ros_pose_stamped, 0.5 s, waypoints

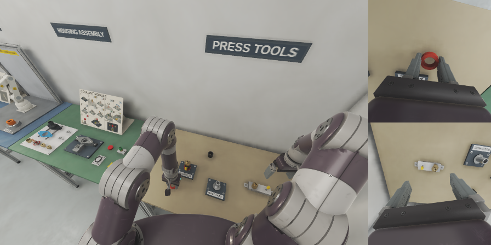R 323 -433 240, 0 0 -100, 0 100 0, 94. L 351 68 45, 1 0 -100, 30 95 0, 40. Base. Camera 25 0 868, 72 1 -70, 1 -100 0
right_pose: {position: {x: 0.3230, y: -0.4328, z: 0.2403}, orientation: {x: 0.000, y: -1.000, z: 0.000, w: 0.001}}
right_gripper: {position: 0.0940}
left_pose: {position: {x: 0.3514, y: 0.0677, z: 0.0453}, orientation: {x: 0.153, y: 0.988, z: -0.001, w: 0.003}}
left_gripper: {position: 0.0400}
base: {forward: 0.0000, left: 0.0000, turn_left: 0.000}

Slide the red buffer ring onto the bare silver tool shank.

right_pose: {position: {x: 0.3225, y: -0.4335, z: 0.2401}, orientation: {x: 0.000, y: -1.000, z: 0.000, w: 0.000}}
left_pose: {position: {x: 0.3511, y: -0.0954, z: 0.1076}, orientation: {x: 0.152, y: 0.988, z: -0.002, w: 0.001}}
left_gripper: {position: 0.0301}
